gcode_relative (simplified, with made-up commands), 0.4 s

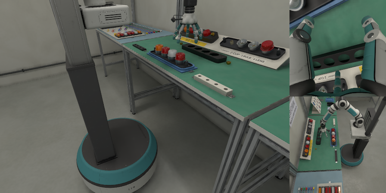R 581 15 910, -1 0 -100, 95 31 -1, 158, tips 0 -90 147, 86 -28 147, 53 73 147, -53 73 147, -86 -28 147. Base. Camera -92 -882 1167, 31 79 -53, 92 -40 -6

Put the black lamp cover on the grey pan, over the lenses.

G91 G1 X46.4 Y-23.2 Z-7.1 A0.3 B0.1 C-9.5 S158.1
